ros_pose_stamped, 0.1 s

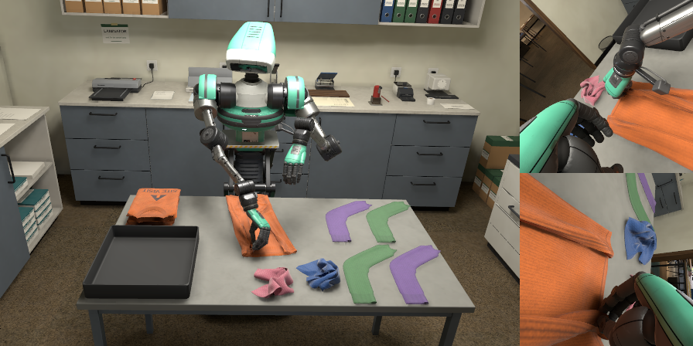R 689 -1 33, 38 -31 -87, 42 90 -13, 0, tips 17 48 121, 21 60 126, 4 55 124, -12 53 122, -28 54 109. L 501 143 225, -4 2 -100, -90 43 4, 37, tips 15 -21 125, 21 -73 125, 4 -73 125, -13 -73 122, -28 -75 110. Base. Camera 2068 -86 1012, -90 6 -44, 5 100 3
right_pose: {position: {x: 0.6891, y: -0.0005, z: 0.0332}, orientation: {x: 0.196, y: 0.948, z: -0.115, w: 0.223}}
right_gripper: {position: 0.0000}
right_thumb: {thumb_x: 0.0168, thumb_y: 0.0480, thumb_z: 0.1205}
right_index: {index_x: 0.0210, index_y: 0.0597, index_z: 0.1255}
right_middle: {middle_x: 0.0044, middle_y: 0.0554, middle_z: 0.1243}
right_ring: {ring_x: -0.0124, ring_y: 0.0525, ring_z: 0.1220}
right_little: {little_x: -0.0277, little_y: 0.0543, little_z: 0.1090}
left_pose: {position: {x: 0.5011, y: 0.1428, z: 0.2254}, orientation: {x: 0.535, y: -0.844, z: -0.019, w: 0.012}}
left_gripper: {position: 0.0366}
left_thumb: {thumb_x: 0.0151, thumb_y: -0.0211, thumb_z: 0.1246}
left_index: {index_x: 0.0210, index_y: -0.0725, index_z: 0.1253}
left_middle: {middle_x: 0.0035, middle_y: -0.0728, middle_z: 0.1252}
left_ring: {ring_x: -0.0125, ring_y: -0.0733, ring_z: 0.1220}
left_little: {little_x: -0.0276, little_y: -0.0751, little_z: 0.1096}
base: {forward: 0.0000, left: 0.0000, turn_left: 0.000}

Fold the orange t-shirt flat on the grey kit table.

right_pose: {position: {x: 0.6887, y: 0.0044, z: 0.0267}, orientation: {x: 0.195, y: 0.948, z: -0.117, w: 0.221}}
right_thumb: {thumb_x: 0.0184, thumb_y: 0.0661, thumb_z: 0.1112}
right_index: {index_x: 0.0198, index_y: 0.0423, index_z: 0.1187}
right_middle: {middle_x: 0.0043, middle_y: 0.0500, middle_z: 0.1220}
right_ring: {ring_x: -0.0124, ring_y: 0.0524, ring_z: 0.1220}
right_little: {little_x: -0.0276, little_y: 0.0542, little_z: 0.1090}
left_pose: {position: {x: 0.5011, y: 0.1425, z: 0.2250}, orientation: {x: 0.535, y: -0.844, z: -0.019, w: 0.012}}
left_gripper: {position: 0.0365}
left_thumb: {thumb_x: 0.0154, thumb_y: -0.0213, thumb_z: 0.1246}
left_index: {index_x: 0.0210, index_y: -0.0719, index_z: 0.1252}
left_middle: {middle_x: 0.0036, middle_y: -0.0721, middle_z: 0.1251}
left_ring: {ring_x: -0.0125, ring_y: -0.0725, ring_z: 0.1219}
left_little: {little_x: -0.0275, little_y: -0.0745, little_z: 0.1096}
base: {forward: 0.0001, left: 0.0000, turn_left: 0.000}
